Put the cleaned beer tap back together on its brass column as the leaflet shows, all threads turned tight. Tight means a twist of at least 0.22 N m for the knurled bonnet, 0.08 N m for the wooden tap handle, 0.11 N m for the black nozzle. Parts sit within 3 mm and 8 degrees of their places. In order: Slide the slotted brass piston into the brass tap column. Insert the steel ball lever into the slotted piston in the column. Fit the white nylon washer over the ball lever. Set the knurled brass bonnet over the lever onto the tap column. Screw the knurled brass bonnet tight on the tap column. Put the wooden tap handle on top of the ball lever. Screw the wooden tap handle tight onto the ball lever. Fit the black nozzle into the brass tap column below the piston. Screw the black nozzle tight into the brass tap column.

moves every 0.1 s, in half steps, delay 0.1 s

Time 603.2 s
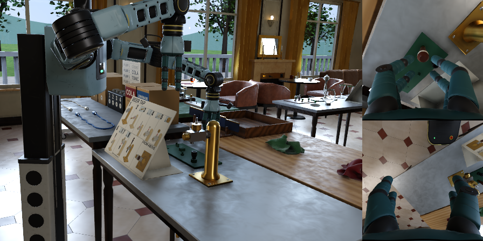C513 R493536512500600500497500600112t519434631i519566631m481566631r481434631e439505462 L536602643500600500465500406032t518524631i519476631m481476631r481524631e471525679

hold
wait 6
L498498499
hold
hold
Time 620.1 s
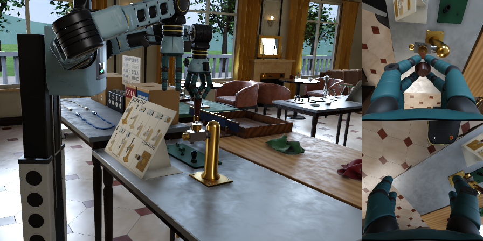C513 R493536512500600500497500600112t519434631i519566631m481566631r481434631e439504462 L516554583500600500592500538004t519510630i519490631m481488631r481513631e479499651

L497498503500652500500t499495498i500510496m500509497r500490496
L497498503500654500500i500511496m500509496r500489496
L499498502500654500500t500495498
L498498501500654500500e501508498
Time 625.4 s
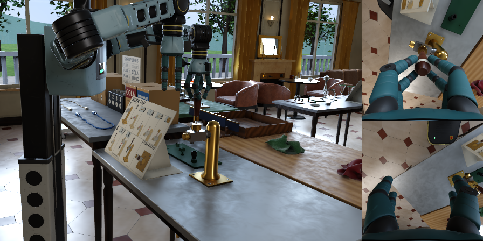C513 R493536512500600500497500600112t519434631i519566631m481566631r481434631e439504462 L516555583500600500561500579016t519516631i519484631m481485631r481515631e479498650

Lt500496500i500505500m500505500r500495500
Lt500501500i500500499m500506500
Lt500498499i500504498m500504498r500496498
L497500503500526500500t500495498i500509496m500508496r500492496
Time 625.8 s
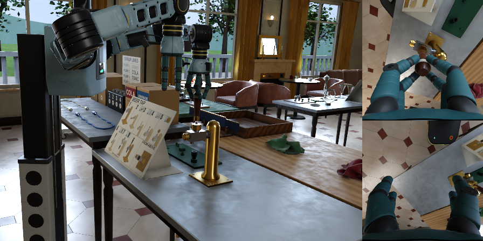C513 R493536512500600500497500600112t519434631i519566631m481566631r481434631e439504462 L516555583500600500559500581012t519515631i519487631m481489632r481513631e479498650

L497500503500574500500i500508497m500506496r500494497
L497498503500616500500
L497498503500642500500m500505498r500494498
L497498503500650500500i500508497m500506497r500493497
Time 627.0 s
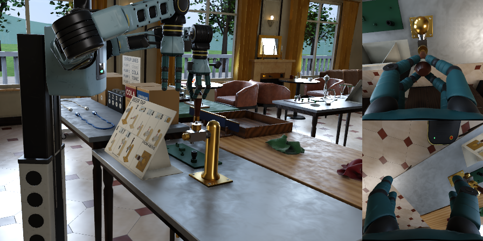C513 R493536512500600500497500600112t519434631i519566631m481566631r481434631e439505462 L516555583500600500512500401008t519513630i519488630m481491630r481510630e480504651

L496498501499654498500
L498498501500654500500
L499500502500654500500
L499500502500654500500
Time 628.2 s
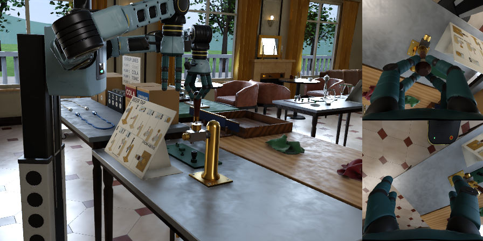C513 R493536512500600500497500600112t519434631i519566631m481566631r481434631e439505462 L516555583500600500427500569009t519513630i519487631m481490630r481511630e481509651

L498498501500544500500t500504500i500496500m500496500r500504500
Lt499508500i500493500m500490500r500509500
Lt499509500i500492500m500488500r500510500
L497500503i500495500m500491500
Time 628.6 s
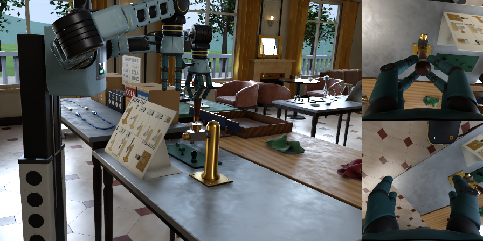C513 R493536512500600500497500600112t519434631i519566631m481566631r481434631e439505462 L516555583500600500442500582025t519521630i519480631m481481630r481520631e481509651

Lt500501500m500496500r500503500
L497500503500492500500
L497498503500450500500
L497498503500404500500e499490498
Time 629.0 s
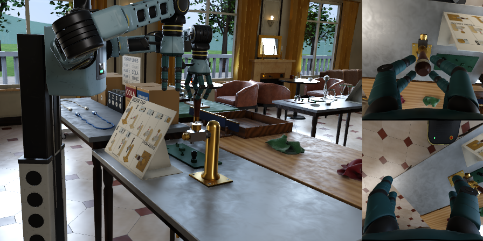C513 R493536512500600500497500600112t519434631i519566631m481566631r481434631e440505462 L516555583500600500437500577026t519521630i519479631m481478630r481521631e481509651

L499498502500366500500
L499498502500352500500t500500501
L497500503500346500500
L497500503500346500500
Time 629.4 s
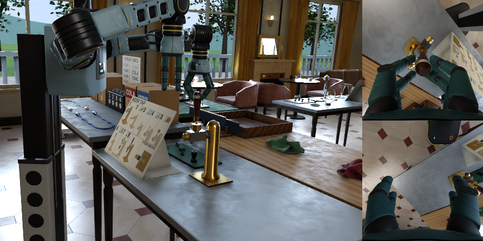C513 R493536512500600500497500600112t519434631i519566631m481566631r481434631e439504462 L516555583500600500400500510026t519521631i519479631m481478630r481521631e481507651

L497500503500346500500
L497498503500346500500
L497498503500346500500
L497498503500346500500
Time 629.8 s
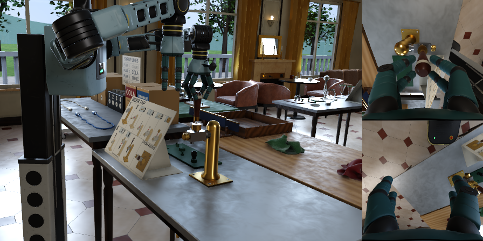C513 R493536512500600500497500600112t519434631i519566631m481566631r481434631e439504462 L516555583499600500429499429026t519521631i519479631m481478630r481521631e481506651

L499498502502346499500
L499498502502346499500
L498498501502346499500e497482495
L496500501500344500500
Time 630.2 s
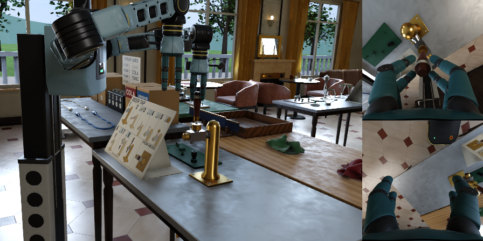C513 R493536512500600500497500600112t519434631i519566631m481566631r481434631e439504462 L516555583500600500509500400026t519521631i519479631m481478630r481521631e481505651

L496500501499344498500
L497498503500346500500
L497498503500346500500
L499498502500346500500
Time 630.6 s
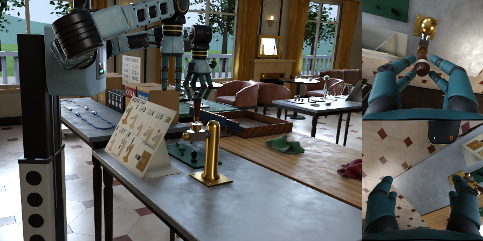C513 R493536512500600500497500600112t519434631i519566631m481566631r481434631e439504462 L516555583500600500583500444026t519521631i519479631m481478630r481521631e480502651

L499500502500346500500
L497500503500346500500
L497498503500346500500
L497498503500344500500
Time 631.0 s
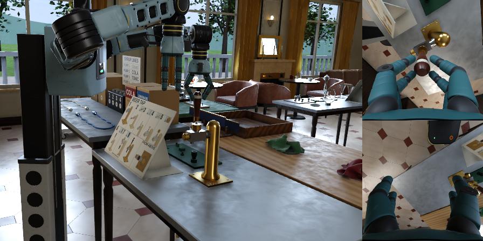C513 R493536512500600500497500600112t519434631i519566631m481566631r481434631e439504462 L516555583500600500592500539026t519521631i519479631m481478630r481521631e480500651

L499498502500344500500
L499498502501350502500t500494500i500504501m500504501r500496501
L499498502500372500500
L496498501500402500500t500494499i500505500r500496500
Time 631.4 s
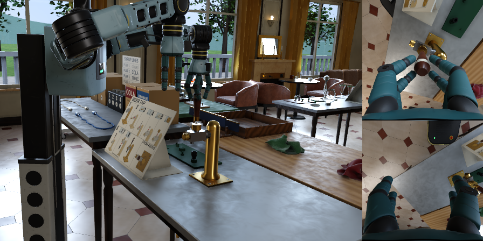C513 R493536512500600500497500600112t519434631i519566631m481566631r481434631e439504462 L516555583500600500542500591020t519517631i519481631m481481631r481519631e479498650

L496500501500440500500t500494500i500506500m500505500r500495500
Lt500494500i500506500m500506500r500494500
Li500506500m500506500
Lt500499500i500506500m500506500r500495500
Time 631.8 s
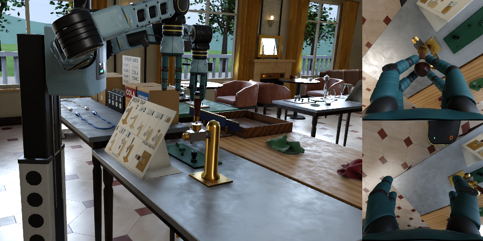C513 R493536512500600500497500600112t519434631i519566631m481566631r481434631e439504462 L516555583500600500517500599008t519512632i519488632m481486632r481513632e479497650

Lt500498499i500503499m500503499r500497499
Lt500494498i500507497m500507497r500493497
L497500503500526500500t500491496i500511495m500511495r500489495
L497498503500572500500t500493497i500509496m500509496r500491496
L497498503500616500500
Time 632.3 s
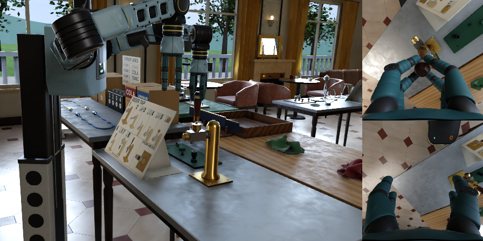C513 R493536512500600500497500600112t519434631i519566631m481566631r481434631e439504462 L516555583500600500530500595004t519509630i519489631m481488631r481512631e479498650

L499498502500642500500i500509496m500509496r500490496
L499498502500650500500t499494498m500510496
L497498503498652501500
L497498503498652501500e502510501
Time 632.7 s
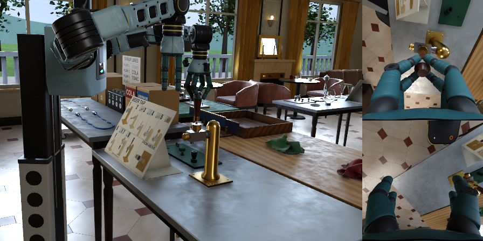C513 R493536512500600500497500600112t519434631i519566631m481566631r481434631e439504462 L516555583500600500590500543003t519509631i519490631m481488631r481512631e480500650

L497498503498654501500
L497498503499654498500
L497500503499654498500
L497500503499652498500
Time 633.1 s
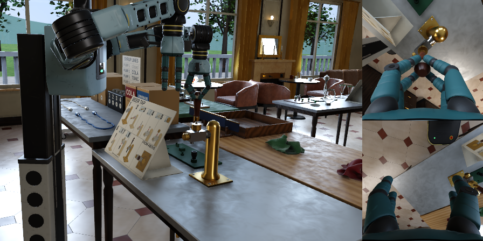C513 R493536512500600500497500600112t519434631i519566631m481566631r481434631e439504462 L516555583500600500586500448003t519509631i519490631m481488631r481512631e480502651

L497498503500652500500
L499498502500652500500
L499498502500654500500
L497498503500654500500
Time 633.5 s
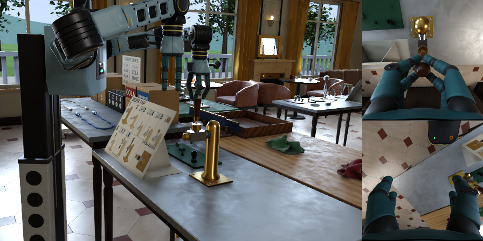C513 R493536512500600500497500600112t519434631i519566631m481566631r481434631e439504462 L516555583500600500527500404003t519508631i519490631m481488631r481512631e480504651

L497498503498654501500
L496498501498652501500
L497500503498652501500
L497498503499652498500
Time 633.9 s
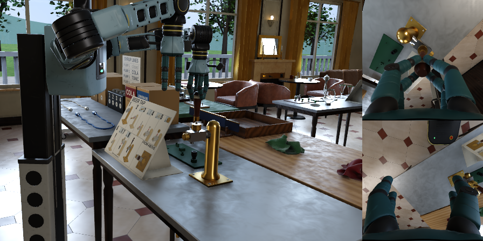C513 R493536512500600500497500600112t519434631i519566631m481566631r481434631e439504462 L516555583500600500443500418003t519508631i519490631m481488631r481512631e481506651

L499498502499654498500
L499498502500642500500
L499498502500622500500
L497498503500602500500t499494498i500510496m500509496r500489496
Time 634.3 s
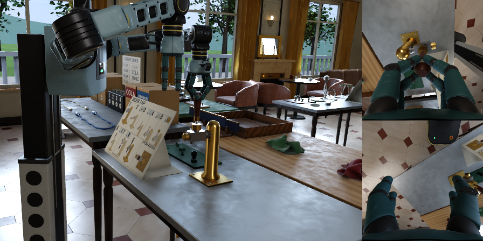C513 R493536512500600500497500600112t519434631i519566631m481566631r481434631e439504462 L516555583500600500401500484002t520508630i519490631m481490630r481512631e481507651

L497498503500590500500
L497498503500584500500
L496498501500578500500
L496498501500562500500t497497499i500512496m500505498r500489496
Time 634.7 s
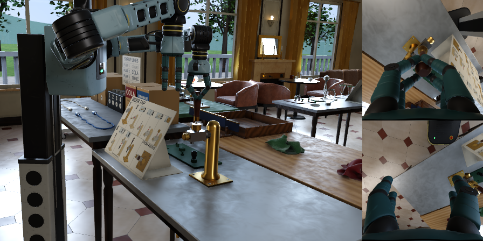C513 R493536512500600500497500600112t519434631i519566631m481566631r481434631e439504462 L516555583500600500407500537000t521503629i519489631m481496628r481511631e481508651

L496498501500538500500
hold
hold
hold
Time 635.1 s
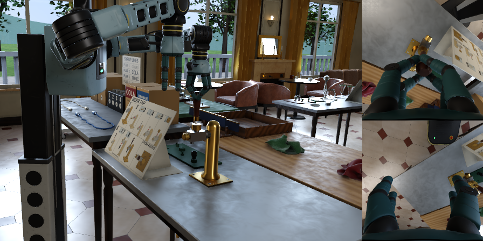C513 R493536512500600500497500600112t519434631i519566631m481566631r481434631e439504462 L516555583500600500412500547000t521502629i519489632m481498628r481511631e481508651

hold
hold
hold
hold
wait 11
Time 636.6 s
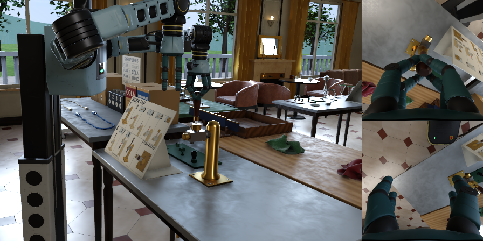C513 R493536512500600500497500600112t519434631i519566631m481566631r481434631e439504462 L516555583500600500412500547000t522502629i519489632m481498628r481511631e481508651

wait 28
L497498503500482500500
L497498503500464500500t497499499i500512495
L497498503500464500500t497503500i500507496m500497500r500495497
Lt498511501i500497498m500489502r500504499
Lt498517502i500490500m500483503r500510500
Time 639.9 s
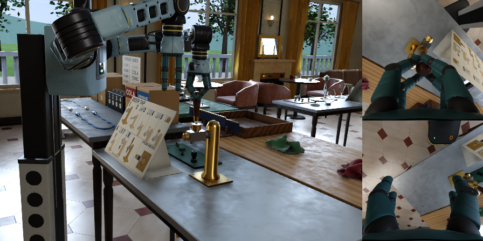C513 R493536512500600500497500600112t519434631i519566631m481566631r481434631e439504462 L516555583500600500405500532000t521504629i519490631m481496628r481510630e481508651

Lt498517502i500489501m500482504r500511501
Lt498515502i500491501r500509501
Lt498509500i500496500m500495500r500506500
Lt499501500r500502500
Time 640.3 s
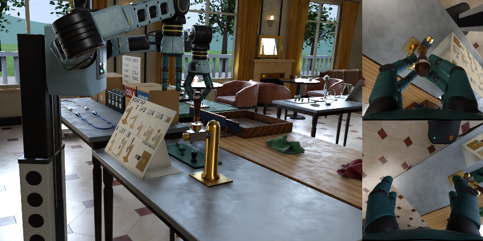C513 R493536512500600500497500600112t519434631i519566631m481566631r481434631e439504462 L516555583500600500405500531027t519523631i519480631m481479631r481521631e481508651

L499496502500496500500t499503500i500495500m500495500r500504500
L499480502500476500500t500502500
L499462502500452500500
L497448503500434500500
